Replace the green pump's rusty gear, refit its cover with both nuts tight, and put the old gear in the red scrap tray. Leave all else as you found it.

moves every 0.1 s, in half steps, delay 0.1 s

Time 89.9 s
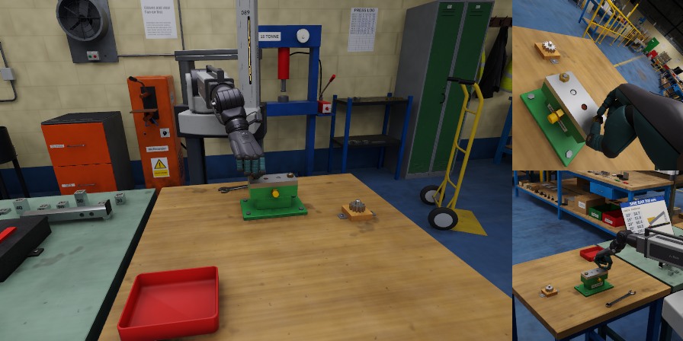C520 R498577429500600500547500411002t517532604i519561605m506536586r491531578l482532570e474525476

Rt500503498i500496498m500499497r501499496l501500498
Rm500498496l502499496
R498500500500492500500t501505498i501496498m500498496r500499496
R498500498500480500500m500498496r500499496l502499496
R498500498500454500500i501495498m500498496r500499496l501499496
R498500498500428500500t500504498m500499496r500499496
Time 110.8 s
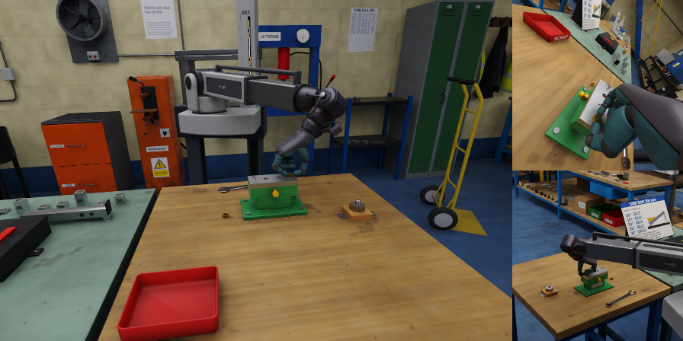C520 R524578434500600500401500486002t518531605i519561605m506536587r491532578l482532570e535527461

R498500498500492498500t500504497i500497497m500499497r500499496l501500498
R498500498500482500500t500507496i501495496m500498496l501499496
R497500497500446500500t500506497m500498496r500499496l502499496
R495500497500410500500t500506497i501493496m500498496r500499496l502499496
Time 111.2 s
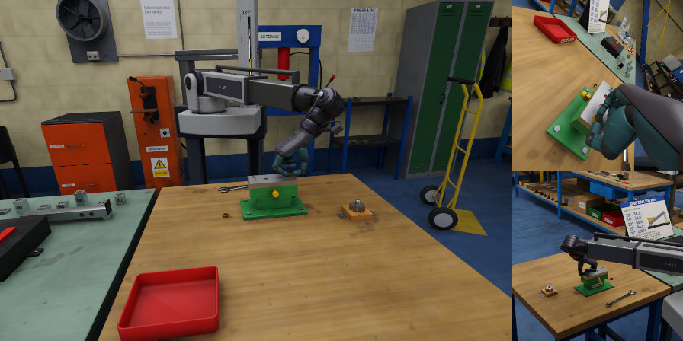C520 R524578434500600500406501467000t517533604i518561604m507534583r492531575l483531567e532527466

R495500497500394500500i501493497m500498496r500499496l501500496
R495500497500390500500m500499496r500499496l501499496
R495500495500390498500m500499496r500499496l501499496
R497500495500388498500m500499496r500499496l501500496
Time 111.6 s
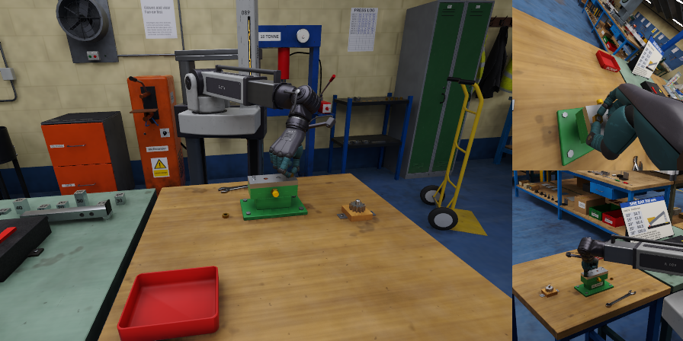C520 R524578433500600501458501409000t517533604i518561604m507533578r492529571l484530561e516526479

R497502495498388498500m500499496r500499496
R497502495498390498500m500499496r500499496
R499502496498392498500m500500496r500500496l500500498
R499502496500394498500
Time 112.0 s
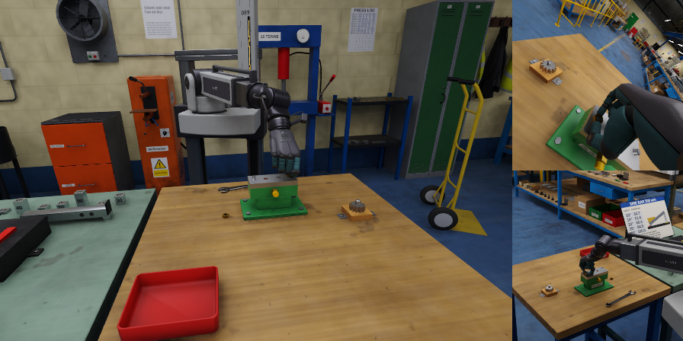C520 R523578433499600501538501408000t517534604i518561604m507532573r492528567l484531558e497526479

R501502496501392496500
R501502496501388496500m500501497r500500497
R501502496503390497500
R503500497503390497500
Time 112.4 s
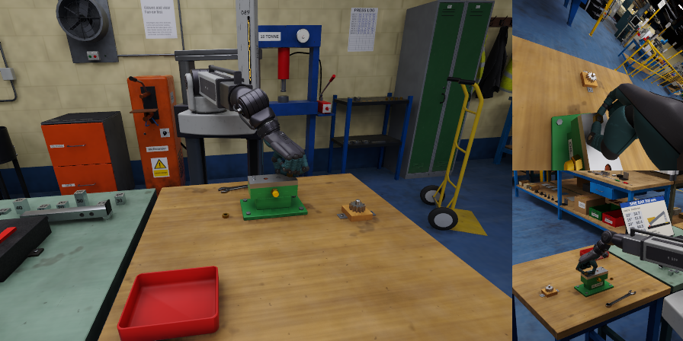C520 R524578432499600500593501463000t517534604i518561604m507533570r492529565l484531556e488526463

R502500498503388497500
R504502501502390498500
R504502501502388498500
R502500500504388499500
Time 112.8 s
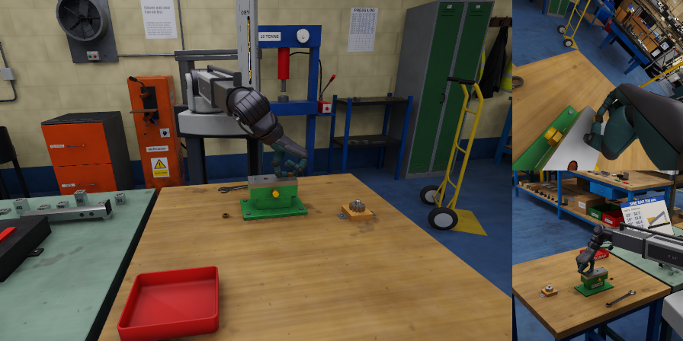C520 R524578432500600499590501544000t517533604i518561604m507533570r492529565l483531556e492526441

R502500502504388501500
R502500502504394501500
R500500502504430501500
R500500502502474500500
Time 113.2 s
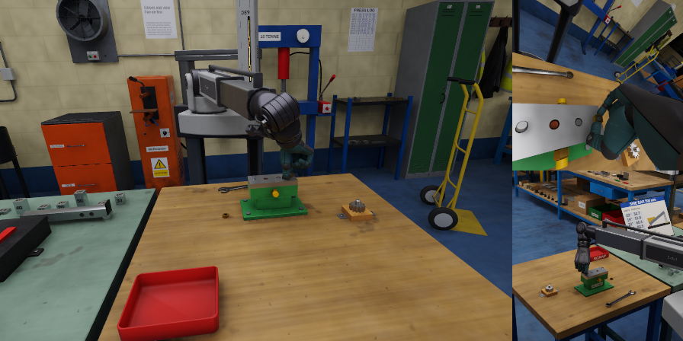C520 R525577433500600499541500591000t518533604i518561604m507533570r492529565l483531556e506527429

R500500502502494500500
hold
Rt500505497i501494497
Rt500502499i500498499r500500499
R498498502502502500500t500499500i500501500r500500501
R498498502502508500500r499500500
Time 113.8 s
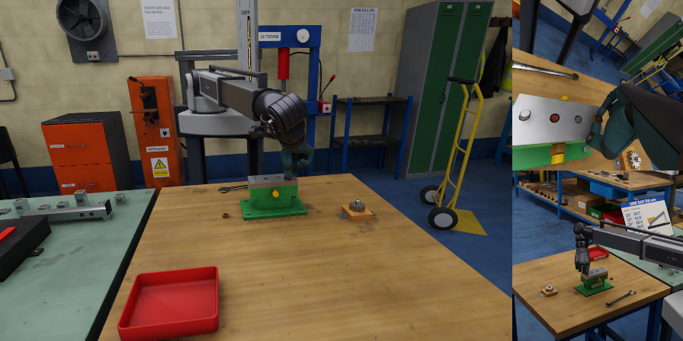C520 R525577433500600500538500592000t518533604i518561604m507533570r492529565l483531556e507527429

R498498500500518500500t500499500i500501500r500500499
R498498500500552500500t500499500i500501500r500500499
R498498500500588500500t500497500i499503501
R496498499500608500500t500497499
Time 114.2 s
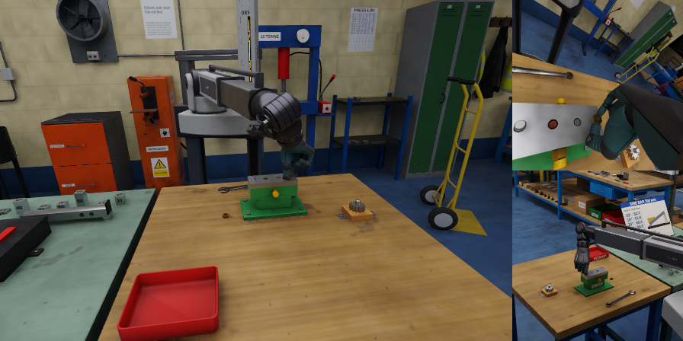C520 R525577433500600500562500578002t518531605i518563605m507533570r492528565l484530556e499526433

R494498499500610500500t501497499i500502500
R494500499498612500500
R495500497498610500500t500501500m500501506r500500503l500500505
R494498499498614500500m500502509l499500505
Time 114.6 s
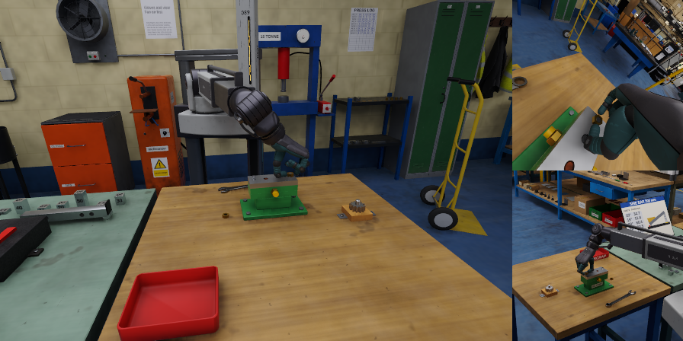C520 R524577432499600501600501509006t518528604i518565605m507533570r492528565l484530556e488526452

R496498499498612500500m500502509r499502508l499501510
R496498501498612500500m500501506l500501506
R496498501498612500500t500501500m500502504r499501505l500501504
R496498501496612499500m500501503r500501503l500501502
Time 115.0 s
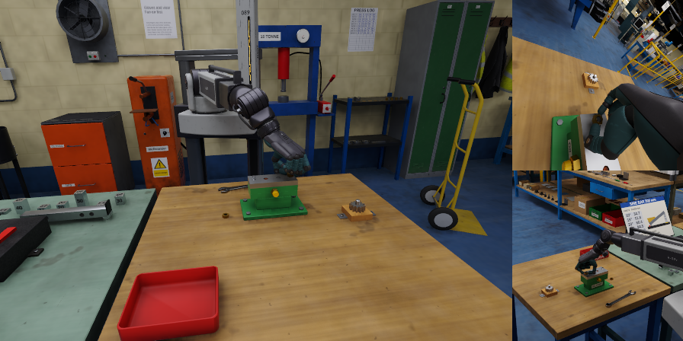C520 R524577432500600502574502432006t518529604i518565605m507535580r492530574l482531565e492526473

R498498502496610501500m499501503r500501503l500501502
R498498502498610502500m499501503r500501503l500501502
R498498500498612502500l500501504
R498498500498610502500m500501502
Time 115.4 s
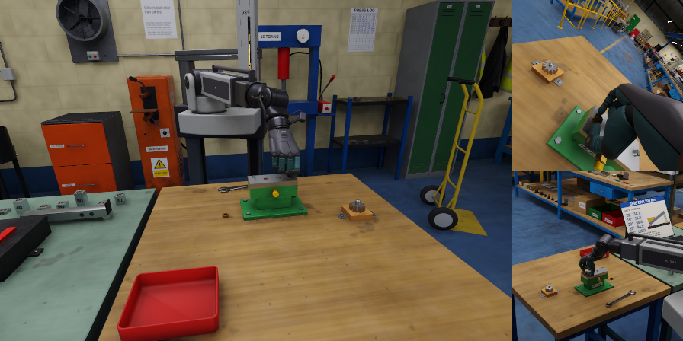C520 R523577433501600501501501400006t518530604i518565605m506536584r491531577l482532567e507526481

R498500500498614502500m500500502
R498500500499614504500
R500500500501614504500
R500500500502610502500m500500501
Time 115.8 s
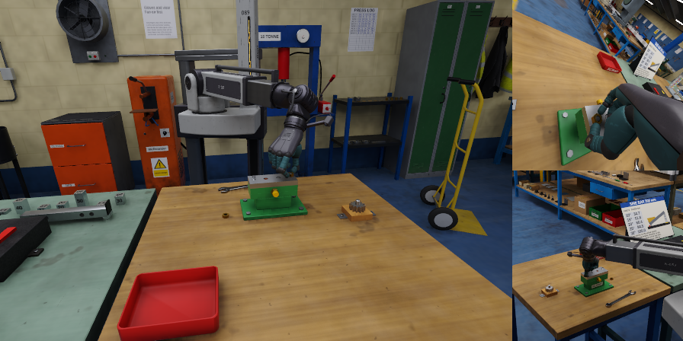C520 R523577434501600500427501432006t518530604i518565605m506536586r491531578l482532570e526526473

R500502498500606502500
R500500498502570502500
R498500498502526502500
R498498500502506500500l500500501
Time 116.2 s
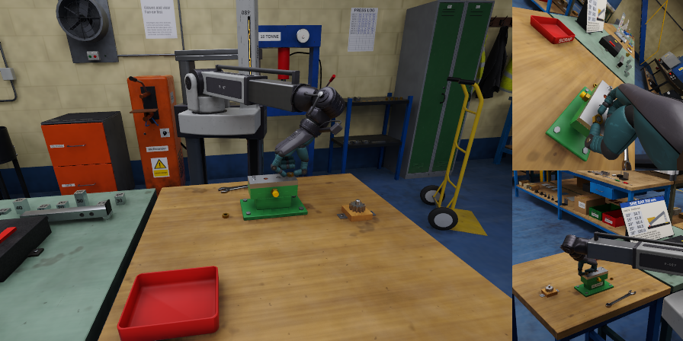C520 R524578434500600500401500486006t518530604i518565605m506536586r491531578l482532570e534527461

hold
hold
Rt500501500i500499500
Rt500505500i500495499
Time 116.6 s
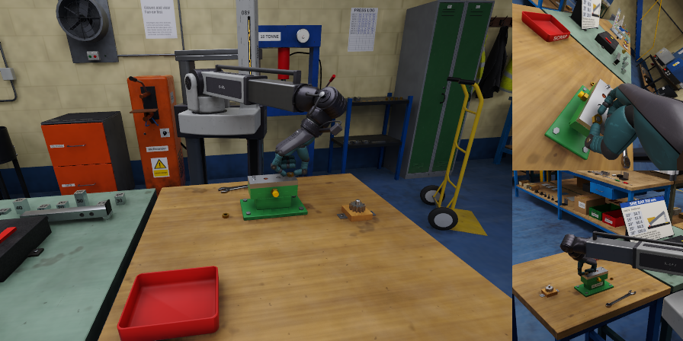C520 R524577434500600500401500487005t518530604i518565605m506536586r491531579l482532570e535526461

R498500500500498500500
Rt500503500i501495499
R497500497500498500500t500499499i500499500
R497500497500498500500t500502498i500497498m500499499r500500498l501500499
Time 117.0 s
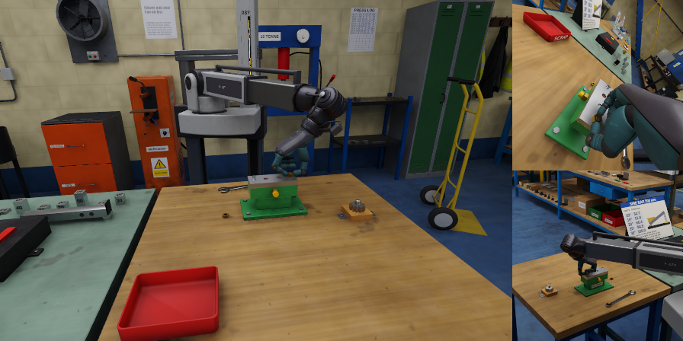C520 R524577434500600500401500486002t518532604i519562605m506536586r491531579l482532570e535526461

R496500499500492500500t501505497i501495497m500498496r500499496l501499496
R498500500500482500500t501506497i501495497m500498496
R497500497500446500500m500498496r500499496l501499496
R495500497500410498500m500498496r500499496l502500496
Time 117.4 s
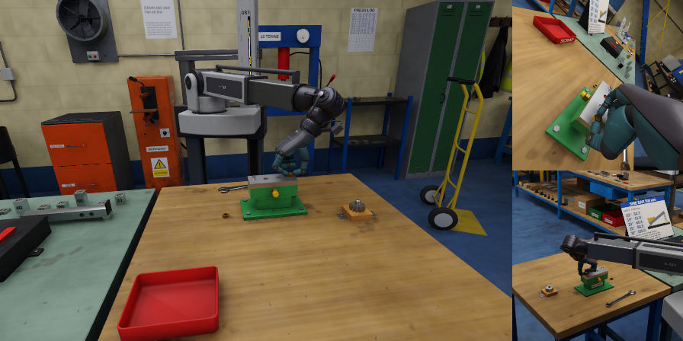C520 R524578434500600500406500467000t518533603i519561604m506534582r492530575l483531566e532527466

R495500497500392498500m500499496r500499496
R495500495500390500500t500504498m500499496r500499496l501500496
R495500495500390500500m501499496r500499496l500499496
R497502495500388498500m501499496r500499496l500499496
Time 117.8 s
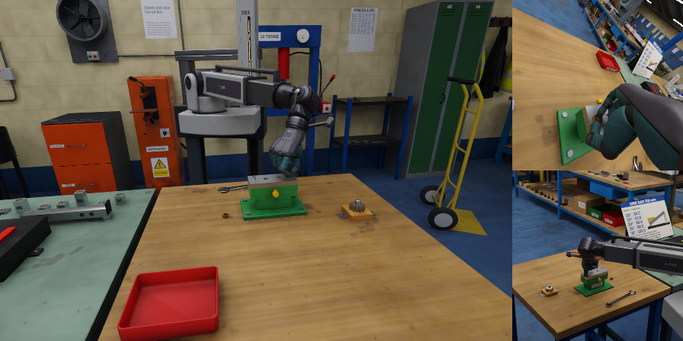C520 R523577433500600501458501409000t518533604i518561604m507533578r492529571l484531561e516526479

R497502495498388498500m500499496r500499496l500500497
R499500496498388498500m500499496r500499496
R499502496500390498500
R501502496501390496500m500500497r500500497l500500499
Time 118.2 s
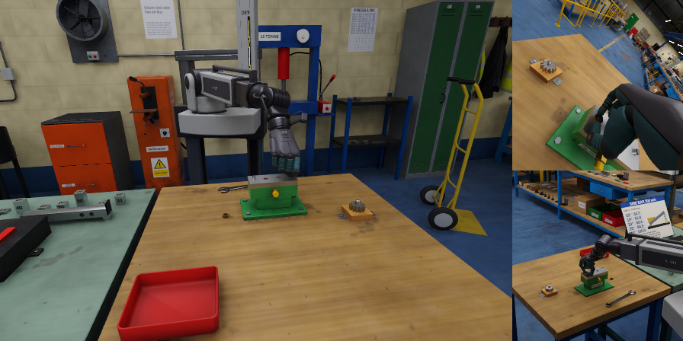C520 R523578433499600501539501408000t518534604i518562604m507531573r492528567l483531558e497526478

R501500496501390496500
R501500496501390496500
R503502497503388497500i501494498m500501498r500501498
R502500498503388497500
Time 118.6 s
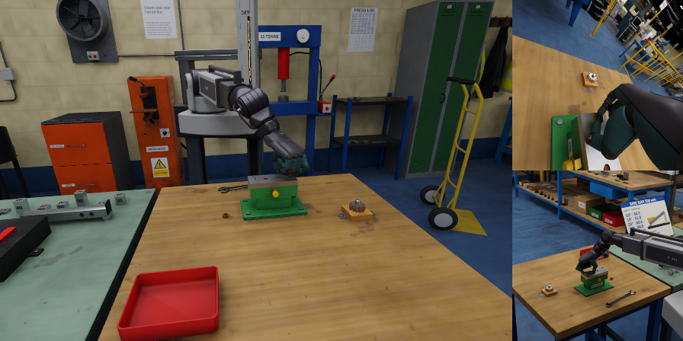C520 R524577432499600500594501466000t518534604i518561604m507532571r492528565l483531556e488526462

R504500499503390497500
R504500501502390498500
R502502500502388498500
R502502502504388499500
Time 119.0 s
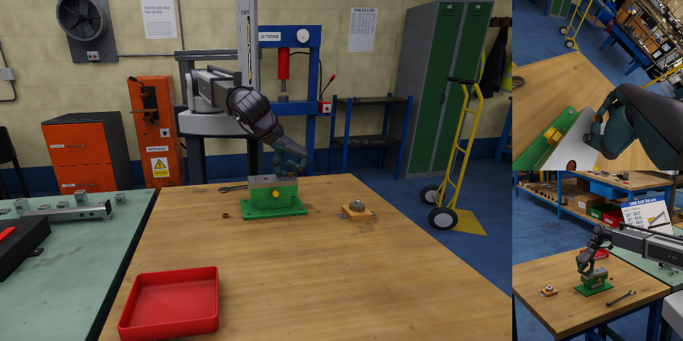C520 R524577432500600499589500546000t518533604i519561604m507532569r492529565l483531556e492526441

R502500502504388501500
R502500502504396501500
R500500502504436501500
R500500502502476500500
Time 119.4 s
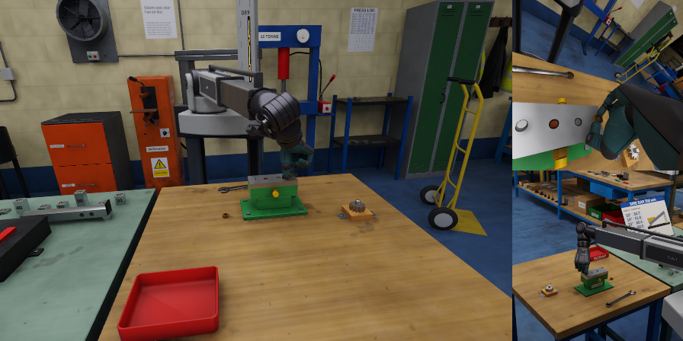C520 R525577433501600500540500592000t519533604i519561604m507532569r492529565l483531556e506526429

hold
hold
Ri501496498
R498500502502504500500t500501499i500499499
R498500502502508500500t500499500i500501500r499500500
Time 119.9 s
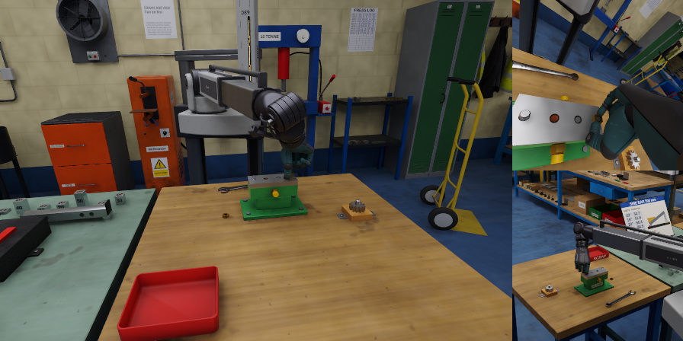C520 R525577433501600500539500592000t519533604i519561604m507532569r492529565l483531556e507526429

R498498502502520502500r500500501
R498498500500556502500t500499500i500501500r501500500
R497500497500592500500t500499500r500500499
R496500499500608498500t500497500i499503500r500500499
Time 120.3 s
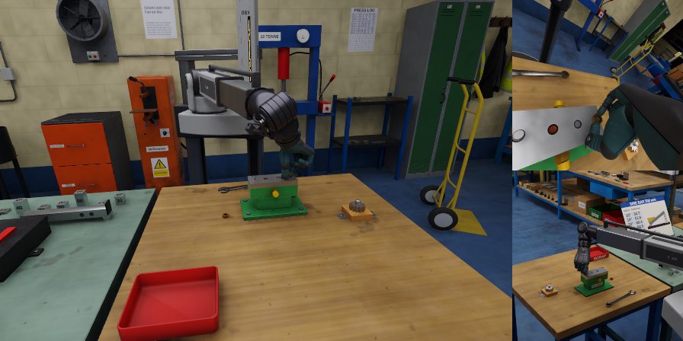C520 R525577432500600500571501571001t518531604i518563604m507532569r493529565l483531557e499526434

R496498499500612500500t501497500i499503501
R496498499500612500500t501497500
R496498499500612498500i500500501
R494498499498612498500t500501500m500501506r500500503l500500502
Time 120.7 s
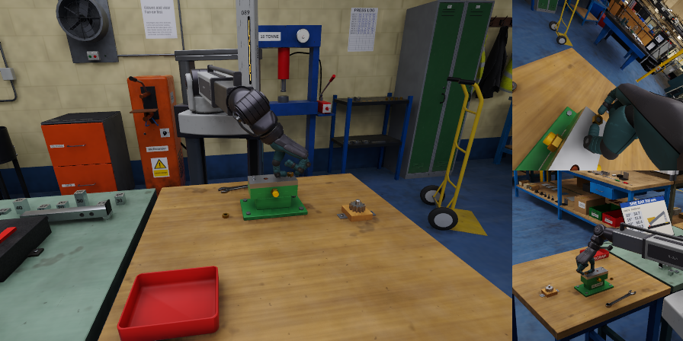C520 R524577432499600501600501497006t519528604i518565605m507532569r492529565l483531557e488526453

R494498501498614500500t499502500m500502509r500499505l500500508
R494498501498612500500m500502509r499502509l500500506
R496498501498612500500i500501500m499502506r499502507l499501509
R498500502498612500500m499500507r499501504
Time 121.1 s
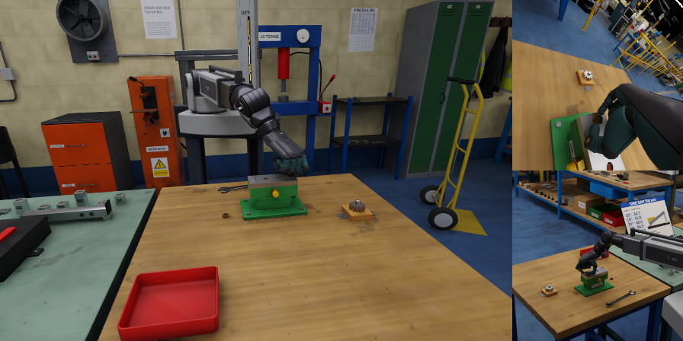C520 R523577432500600501565501424005t518530604i518565605m507534579r492530573l483531564e492526473

R498500502498612500500m499501506r500501503l500502506
R498498500498612502500m500501505r500501503l500501503
R498498500498612502500l500501502
R498498500498614502500m500501502l500500502
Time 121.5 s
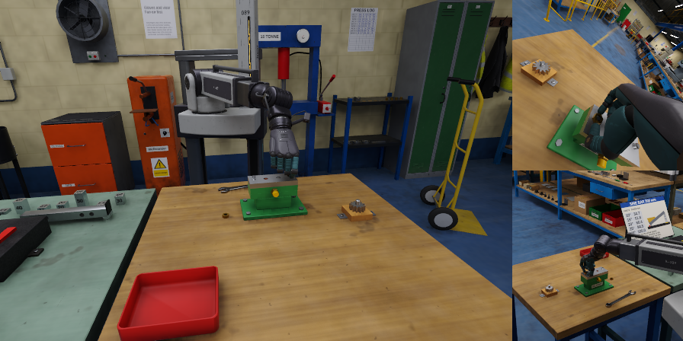C520 R523577433501600501489501401006t518530604i518566606m506535585r491531578l482532569e508526481

R498498500498612502500
R500498500500612502500m500501501
R500500500500614502500
R500500498500614502500
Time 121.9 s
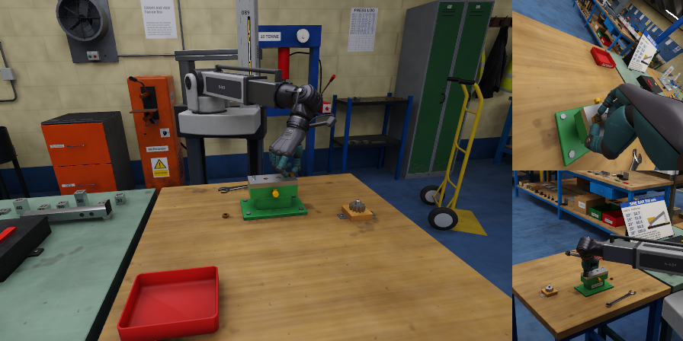C520 R523577434501600500419501441006t518530604i518566606m506536587r491531578l482532570e527526473

R500500498502604502500
R500500498502568502500
R498500500502528502500
hold
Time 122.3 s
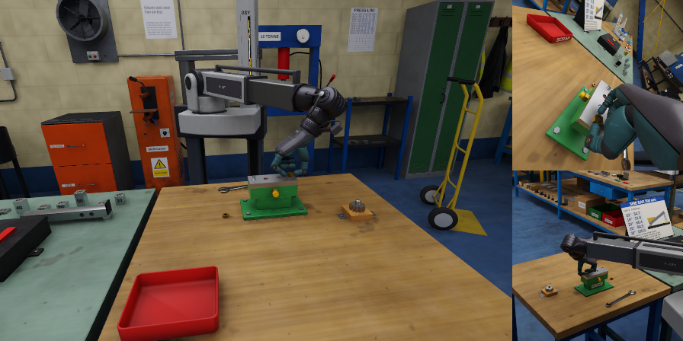C520 R524577434500600500401500486006t518530604i518566606m506536587r491531578l482532570e535526461

hold
Rt500502499i500498499
Rt500505500i501495499
R498500498500498498500
Rt500499500i501495499
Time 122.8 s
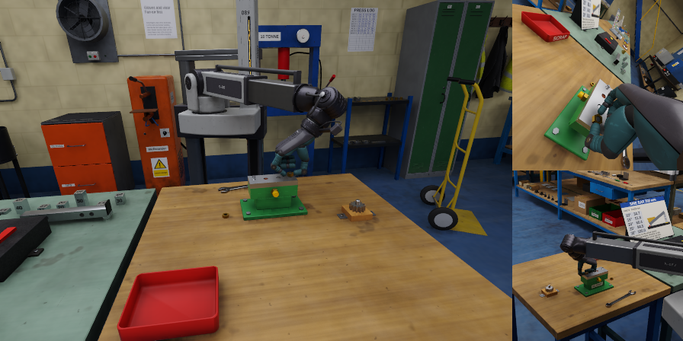C520 R524577434500600500401500487003t518532604i519563605m506536587r491531578l482532570e535526461

R496498499500498500500i500499499
R498500500500498500500t500502498i500498498m500500499r500500499l501500500
R498500498500492500500t500506497i500496498m500498496r500499496l501500497
R498500498500482500500t500507497i500495498m500498496l502499496
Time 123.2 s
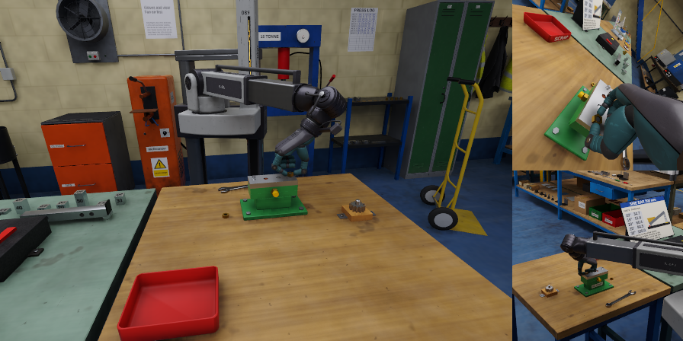C520 R524577434500600500401500485002t518532604i519561604m506536586r491531578l482532570e534526462

R497498497500446500500m500498496r500499496
R495498497500410498500t501504498i501495498m500498496r500499496l502499496
R495500497500392498500i501496498m500498496r500499496l501499496
R495500495500390500500i501495498m500499496r500499496l501499496
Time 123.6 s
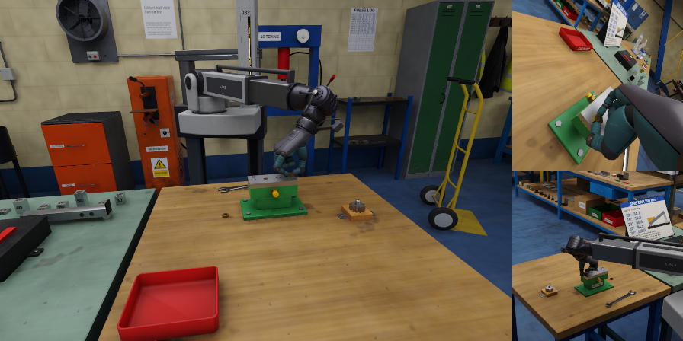C520 R524577434501600501420501441000t518533604i518561604m507534581r492530573l483531564e525526474

R497500495498390500500t500505497m500499496r500499496l501500497
R499500496498392498500i501494497m500499496r500499496l501500497
R499500496500390498500t500506497m500499496r500499496
R499500496500390498500m500499496r500499496l500500498
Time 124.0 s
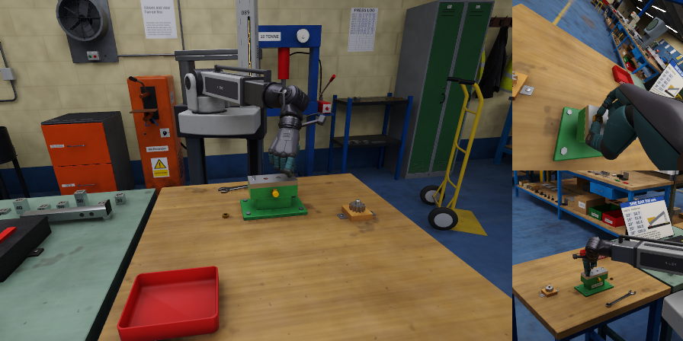C520 R523577433499600501488501401000t518533604i519561604m507532576r492529569l484530560e506526481

R499500496501388496500m500500496r500500496
R501500496501390496500l500501499
R501500496501390496500
R500500498501390496500m500501498r500500497l500501499
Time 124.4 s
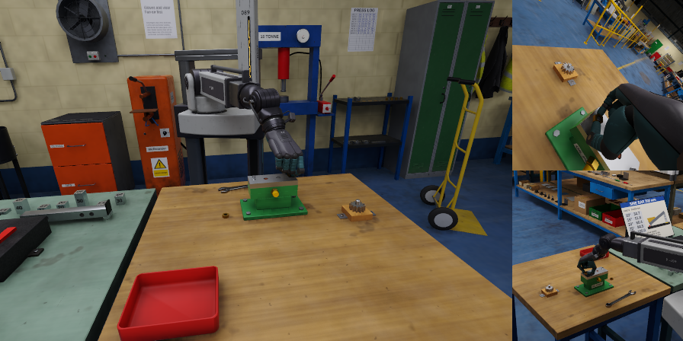C520 R524577432499600500565501424000t518534604i519561604m507532572r492528566l483530558e491526472

R502500498500390498500
R502500498502390498500
R502500498502390498500
R502500500502388498500
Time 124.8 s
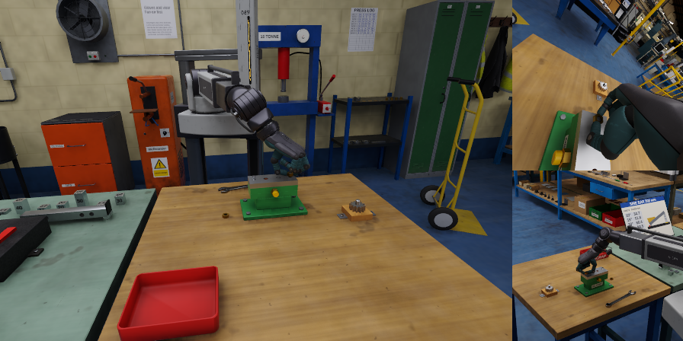C520 R524577432500600499600500496000t518534604i519561604m507533570r492528564l483531556e488526451

R502500500502390498500
R502500502504390501500
R500500502503388503500
R500500502502396502500
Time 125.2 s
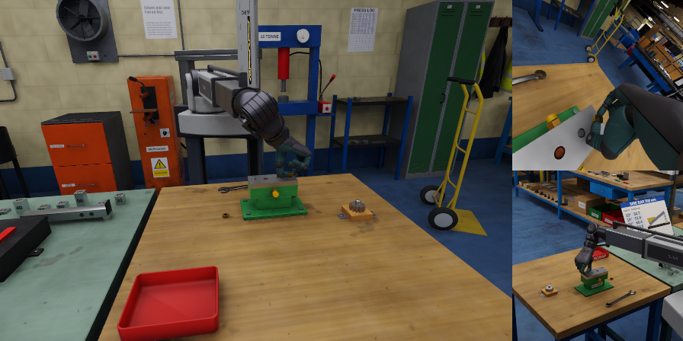C520 R525577432501600499571500570000t518534604i519561604m507533570r492528564l483531556e500526432

R500498502502434500500
hold
R498500502502496502500
hold
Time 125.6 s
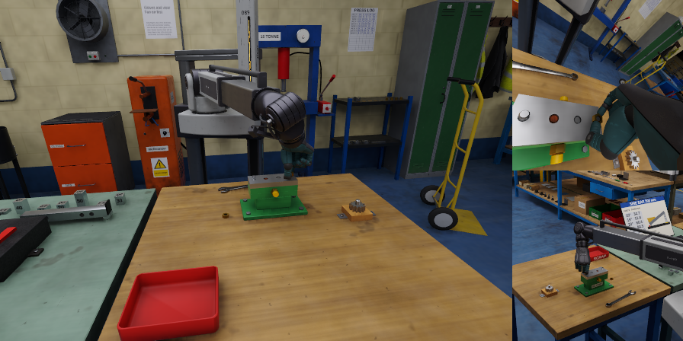C520 R525577433501600500538499592000t518533604i519561604m507533570r492528564l483531556e507526429

Rt500504498i501495498
R498500502500502502500t500501499i500498499
R498500502500504502500t500499500i500501500r500500501
R498500500500510502500r500500501
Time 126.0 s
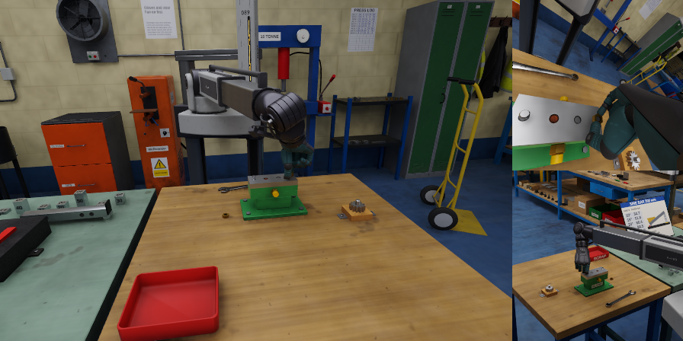C520 R525577433501600500539500592000t519533605i518561604m507533570r492528565l483531556e507526429

R498500500500520502500t500499500i500501500r500500499
R496500499500556502500t500499500i500501500r500500499
R496500499500592500500t500497500i499503500
R496500499500608500500t500497500
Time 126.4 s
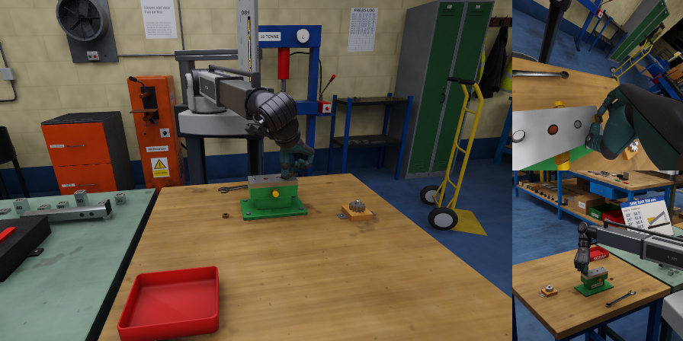C520 R525577432500600500570500571002t518531605i518563604m507533570r492528565l483531556e499526434

R494500499500612500500
R496500499498612500500t500498499
R494498499498612500500t500500499m500500502r500500501l500500502
R494498499498612500500t499501500m500501508r500500503l500500506
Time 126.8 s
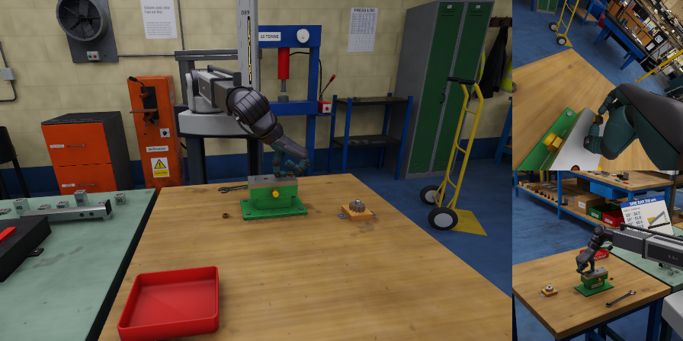C520 R524577432500600501600500497006t519528604i518565604m507533570r492528565l483531557e488526453

R494500499498612500500t499502500m500501511r499502507l500499507
R494500501498612502500m500501505r499501506l500500506
R496498501498612502500i500500501m500500506r499501504l500500506
R496498501496612501500m500501505r500501503l500500505
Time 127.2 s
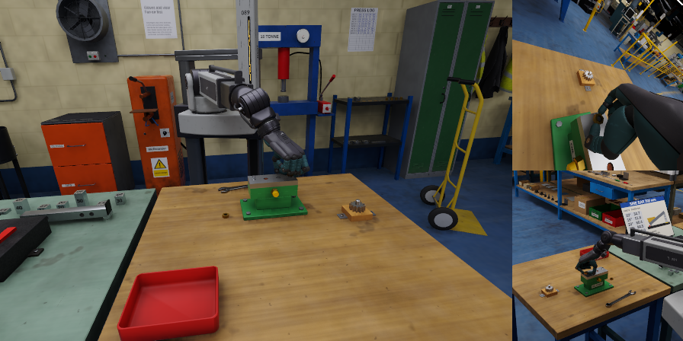C520 R524577432500600502565502424005t518530604i518565605m507533579r492529573l482531564e492526473

R496498501496612501500r500501503l500500504
R498498500498612502500m500501503r500501503
R498498500498612502500m500501503r500501503l500501502
R498498500497610503500l500501502
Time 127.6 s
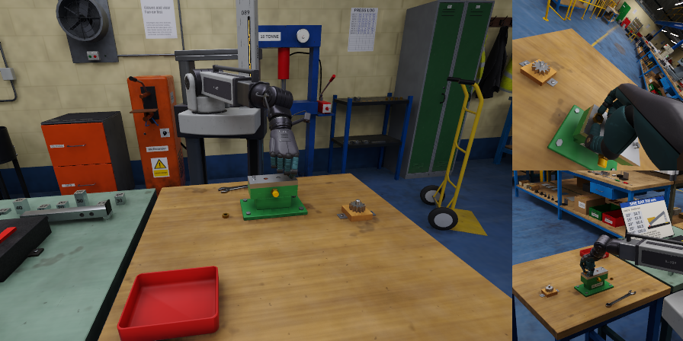C520 R523577433501600502489502401005t518530604i518565605m507534585r492531577l482531568e508526481

R498496500497614503500m499501502
R500496500497612503500m499502501l500501502
R500498500500612502500
R500500498500614502500
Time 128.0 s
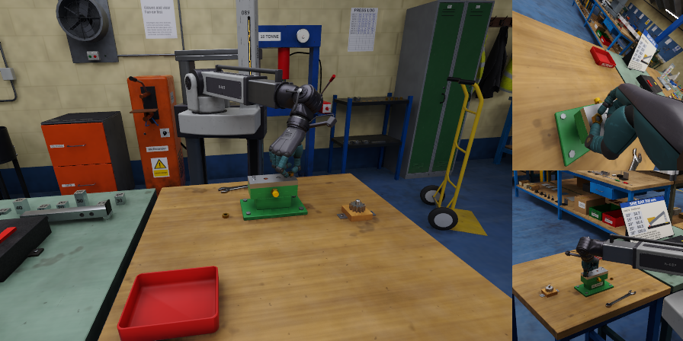C520 R523577434502600500419501441006t518530604i518565605m506536586r492531578l482532570e526526473

R500498498500604502500
R500498498502566502500
R498498498502526502500
hold
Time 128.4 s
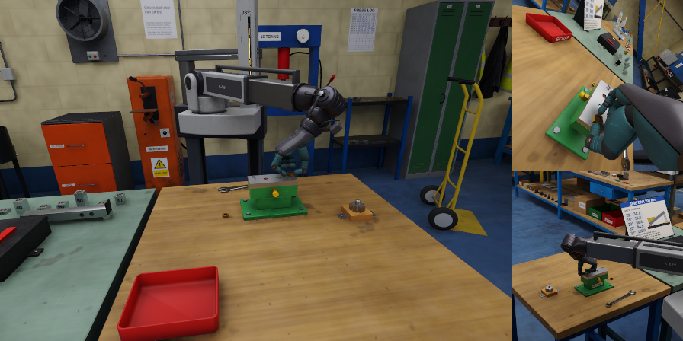C520 R524577434501600500401501487006t517530604i518565605m506536586r492531578l482532570e534526461

R498498500
Rt500502500i500498499
Rt500505500i501495499
hold
Rt500499500i501495499
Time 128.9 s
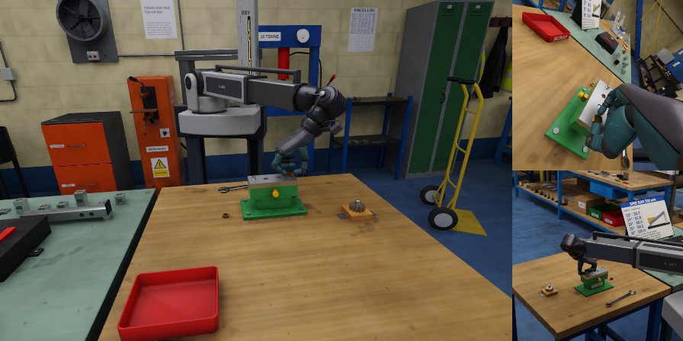C520 R524577434500600500401500487002t517532604i519562605m506536587r492531578l482532570e535526461

R496500499500498500500t500500499i500499499
Rt500502498i500497498m500499498r500499498l501500499
R498500498500496500500t501506497i501495497m501498496r500499496l501499496
R498500498500492500500t501506497m501498496l502499496
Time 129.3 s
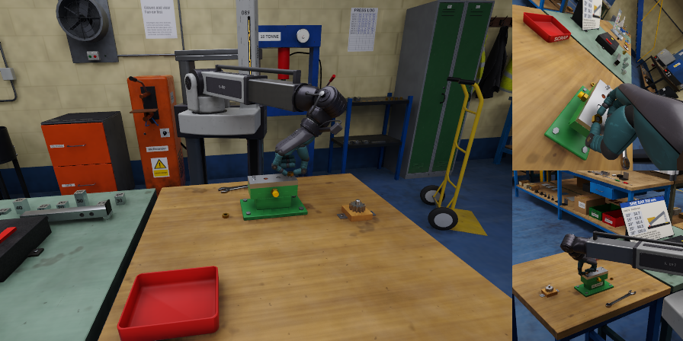C520 R524577434500600500401500485001t518532604i519561604m506536585r492531577l482531569e534526461

R497500497500482500500t501507497i501493497m500498496r500499496l502499496
R495500497500448500500m500498496r500499496l502500496
R495500495500410498500m500499496r500499496l501499496
R495500497500392498500m500499496r500499496l501499496
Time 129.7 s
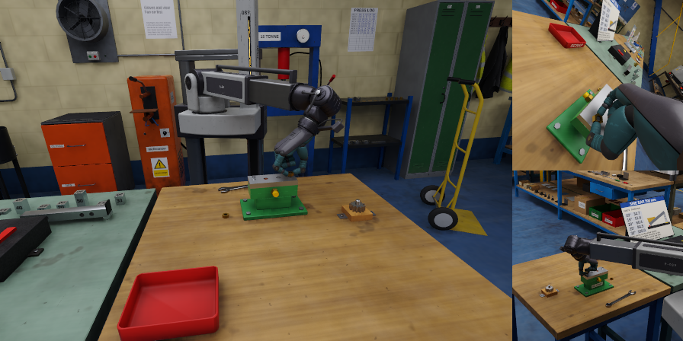C520 R524577434500600500414501450000t517533604i518561604m507533580r492530572l484530563e529526470

R495500495500388500500m500499496r500499496l500500497
R497500495500390500500m500499496r500499496
R499500496500388498500m500499496r500499496l500500498
R499500496498390498500m500499496r500499496l500500498
